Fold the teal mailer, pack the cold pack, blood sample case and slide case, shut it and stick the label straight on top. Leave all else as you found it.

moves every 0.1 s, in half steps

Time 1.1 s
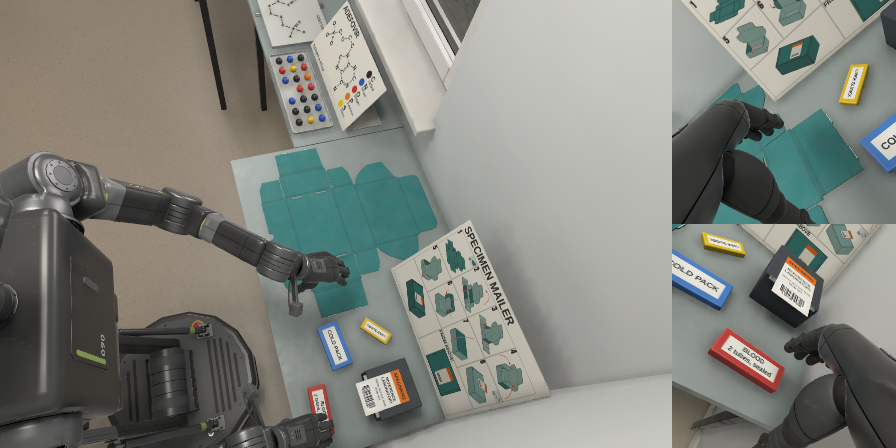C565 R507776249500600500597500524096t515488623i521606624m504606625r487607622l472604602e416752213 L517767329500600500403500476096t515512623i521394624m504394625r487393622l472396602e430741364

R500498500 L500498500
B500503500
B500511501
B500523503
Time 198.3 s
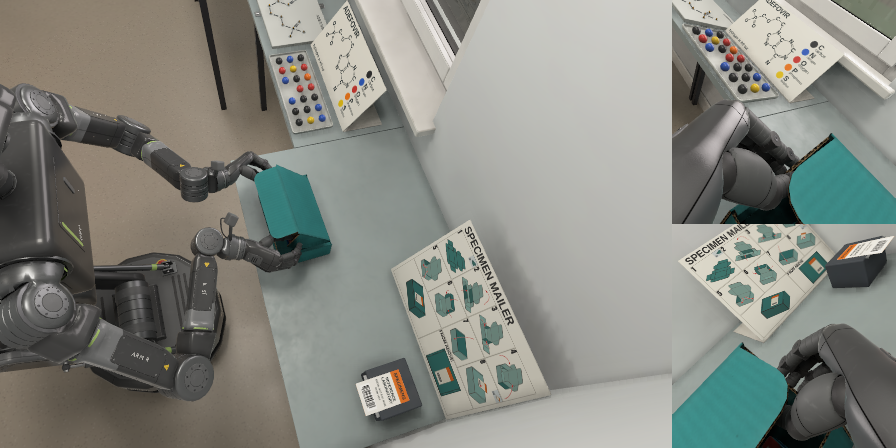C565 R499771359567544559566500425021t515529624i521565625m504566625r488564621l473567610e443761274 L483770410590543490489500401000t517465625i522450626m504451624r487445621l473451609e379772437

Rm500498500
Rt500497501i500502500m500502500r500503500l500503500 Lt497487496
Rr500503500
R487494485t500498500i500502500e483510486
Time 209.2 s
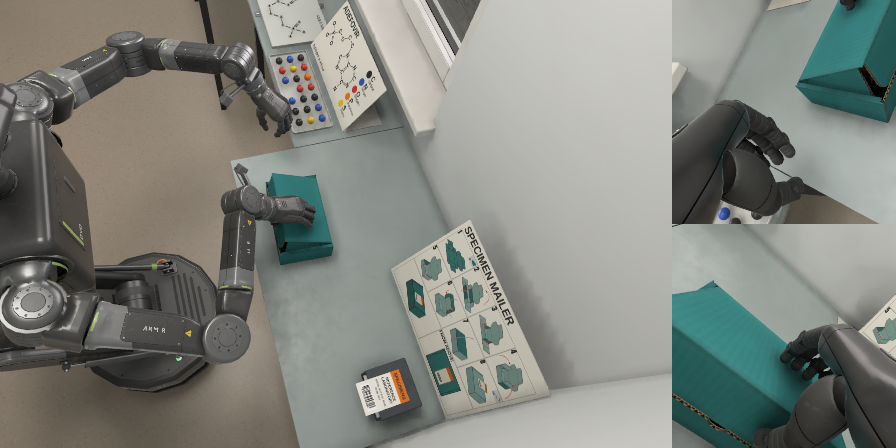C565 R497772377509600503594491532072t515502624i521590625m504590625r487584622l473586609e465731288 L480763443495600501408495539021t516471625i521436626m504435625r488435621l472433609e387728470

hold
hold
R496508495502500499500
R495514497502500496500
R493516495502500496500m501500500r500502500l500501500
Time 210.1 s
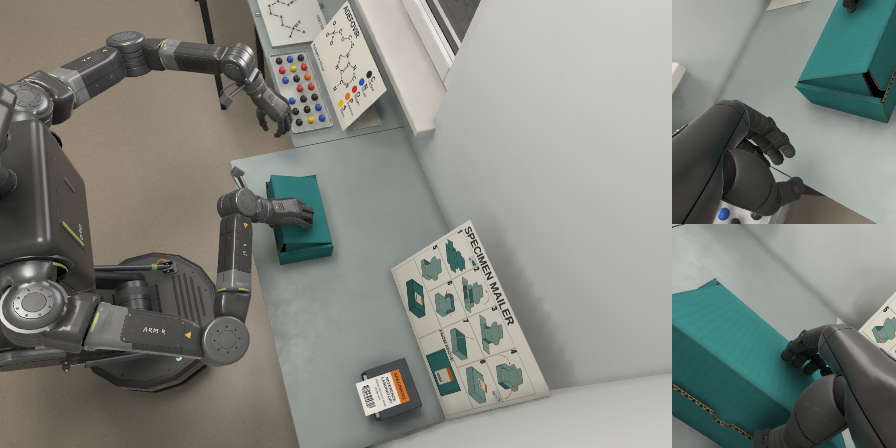C565 R495774377510599503594489532077t515501624i521593625m504594625r487593622l473593608e465733287 L480763442495600501408495539021t516471625i521436626m504435625r488435621l472433609e387728470

R490502495496500514500t500498500i500503500m500502501r500503500l500503499e504490505
R489500494496500514500t500493500i500508500m500507501r500507500l500504498
R490502495495500515500t500497500i500504500m500503501r500503500l500501500
R489512494493500517500t500496500i500505499m501504500r500504500l500503499
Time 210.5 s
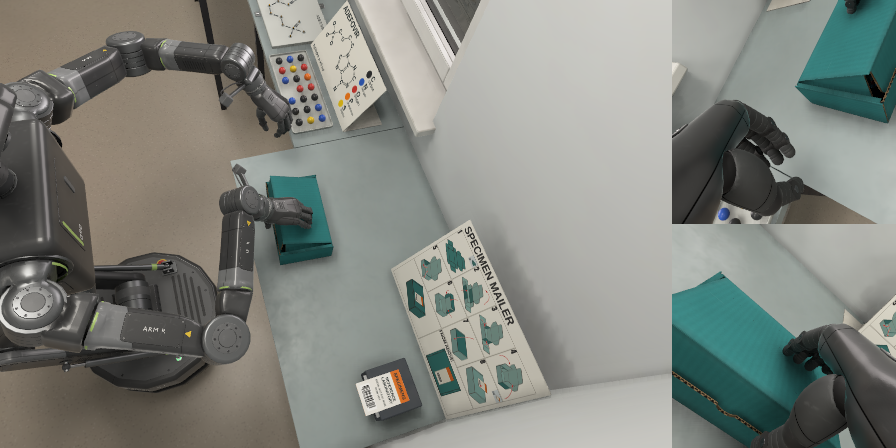C565 R493774376503600501595497532091t515495624i521602625m504602625r487599622l473596606e465731288 L480763442495600501408495539021t516471625i521436626m504435625r488435621l472433609e387728470

R490522495493500517500i500502500
R490524495i500501500
R493522495498500507500i500498501
R496518495i500497500m500498501
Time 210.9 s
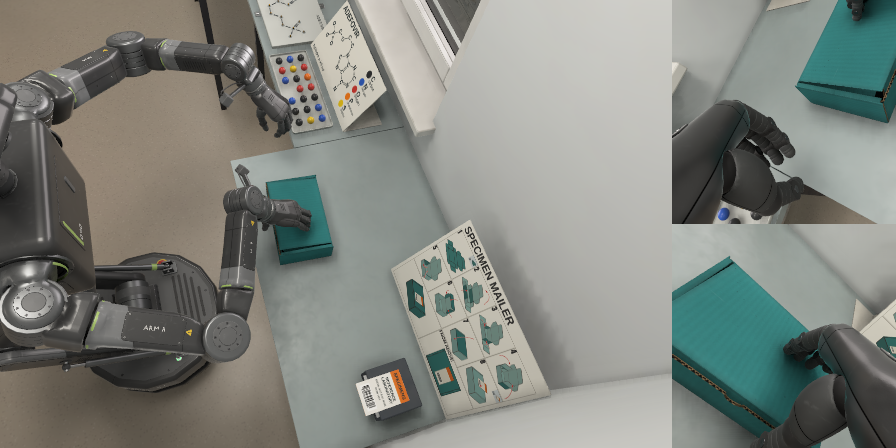C565 R492777376497600498595504532095t515493624i521603625m504604625r487601622l473599605e465732289 L480763443495600501408495539021t516471625i521436626m504435625r488435621l472433609e387728470

R497516497
R497512497i500499500m500497501
Rm499496501
hold
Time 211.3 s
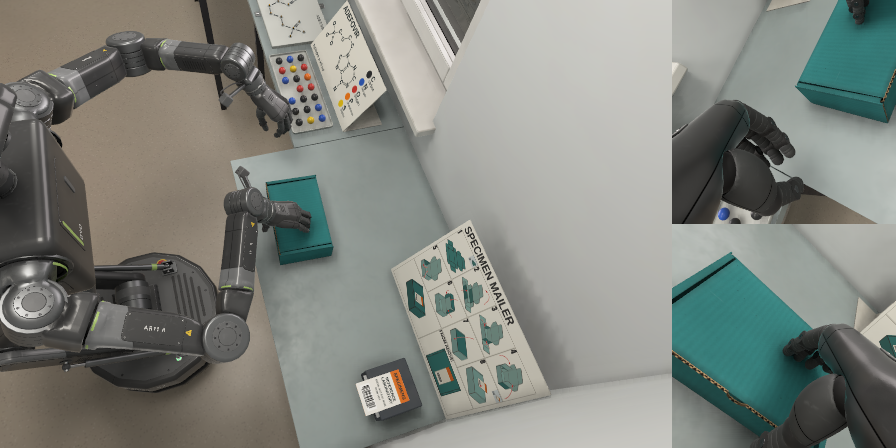C565 R492779376497600498595504532093t515493624i521601625m504603625r487601622l473599605e465733289 L480763443495600501408495539021t516471625i521436626m504435625r488435621l472433609e387728470

Rm499495501
hold
R496492495m500494501
R496466495
R503454479500500497500t500502500i500498500m500499500r500497500l499499500
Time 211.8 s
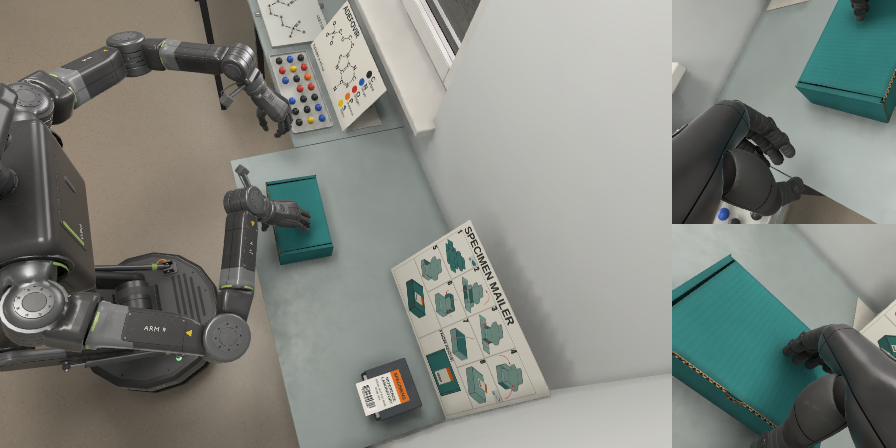C565 R492775376496600498594504532090t515493624i521600625m504598626r487601622l473599605e465732289 L480763442495600501408495539021t516471625i521436626m504435625r488435621l472433609e387728470

R515462444502502487500t500510502i500495501m500500499e501480443
R523484414504502480500t500502500i500498500m500498500r500499500l500498501e491488410
R530490400506502476500t500503500i500496500m500495500r500496500
R530492400506502476500m500495500r500495500l500498501
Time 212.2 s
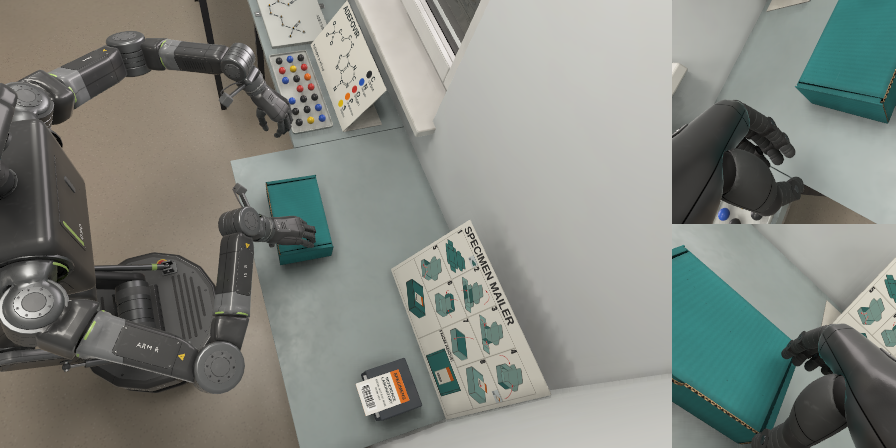C565 R497772360510600501595491531082t515499625i521595626m504596625r487596622l473596607e464729274 L480762442495600501408495539021t516471625i521436626m504435625r488435621l472433609e387728470

R528492401506502476500t500503500i500497500m500495500
R528492404505502475500t500503500i500497500m500495500r500495500l500496502
R528492404505502475500i500497499m500495500r500495500l500497501e458486406
R529492403505502475500t500507500i500492500m500495500r500495500l500496501
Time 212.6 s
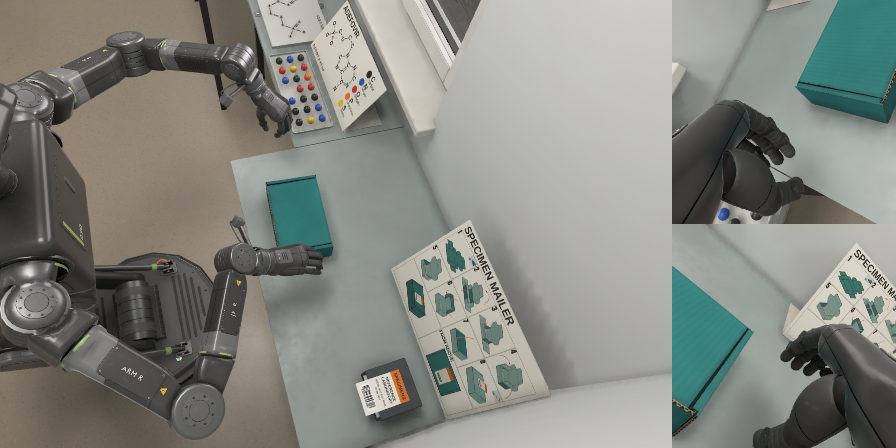C565 R504770341526596504592474529073t515502625i521591625m504589625r487590622l473591608e457728255 L480763442495600501408495539021t516471625i521436626m504435625r488435621l472433609e387728470

R529494403504502478500t500502500i500496500m500495500r500495500l500496501
R528494404506502476500t500507499i500495500m500495500r500495500l500494501
R528492404505502475500t500502500i500496500m500495500r500495500
R528492404505502475500t500507500i500496500m500495500r500495500l500496500
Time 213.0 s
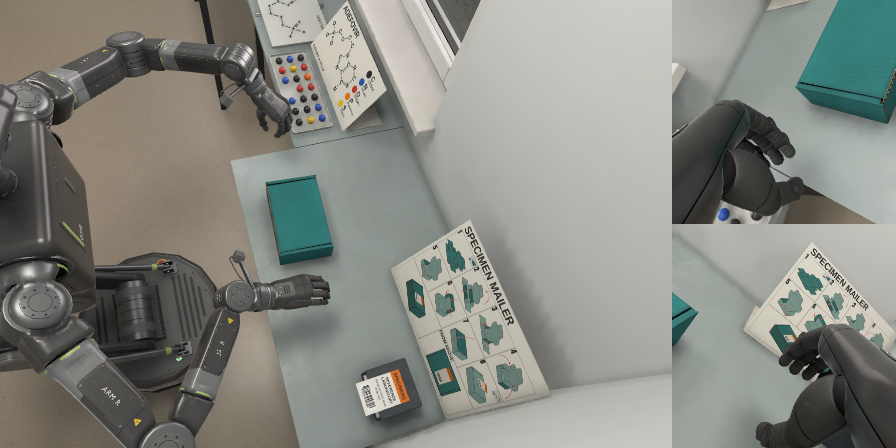C565 R510769325540591507587460527061t515508624i521585625m504584625r487584622l473585610e446725239 L480763442495600501408495539021t516471625i521436626m504435625r488435621l472433609e387728470

R528492404505502475500t500504500i500495500m500495500r500495500l499497500e443470438
R531496401505502475500t500509500i500495500m500495500r500495500l499497500
R532502400505502475500t500504500i500495500m500496500r500496500l500496500
R535514400506502473500t500504500i500495500m500495500r500495500
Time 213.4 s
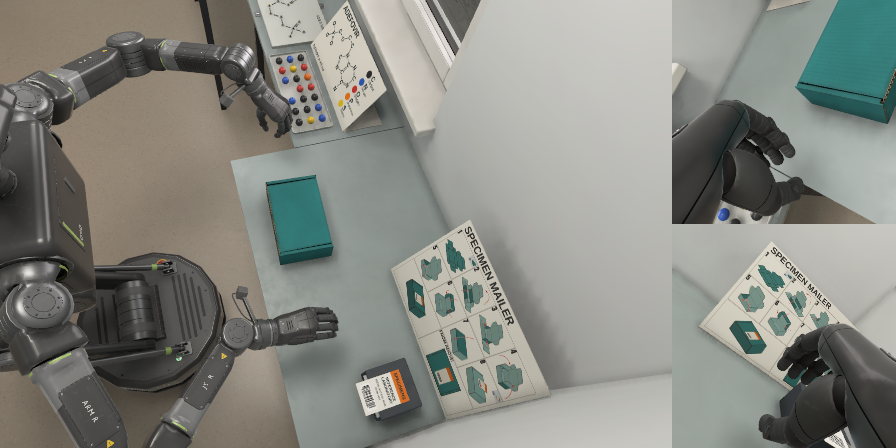C565 R518769303556582509579443525047t515515625i521579626m504577625r487578622l473580610e435720228 L480763442495600502408495539021t516471625i521436626m504435625r488435621l472433609e387728470

R537522399506502473500t500504500i500495500m500497500l500497500
R537526399505502472500t500510498i500495499m500498499r500496500l500496500
R538528398505502472500t500501500i500498500m500498500l500499500
R538530398505502472500t499503500i500497500m500496500r500497500l500497500
